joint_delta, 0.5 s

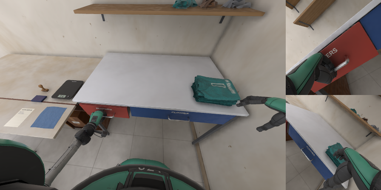R joints 94 125 -99 131 103 -38 -22, 335 -401 1004, 15 11 -98, 93 33 18, 88, tips 15 -5 125, 21 99 125, 4 98 125, -13 99 122, -28 99 105. L joints -23 26 -1 96 138 4 -112, 418 326 711, 50 -1 -87, -87 -1 -50, 0, tips 14 -41 123, 19 -50 123, 4 -49 122, -12 -56 120, -28 -57 109. Torso joints 301. Base. Head 6 46. Camera 109 9 1353, 64 7 -76, 10 -99 -1

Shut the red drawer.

R500499499498501500498499t500500500i500500500m500500500r500500500l500500500 L525519480496509520510500t505474488i501510496m500501499r500500500l501502499
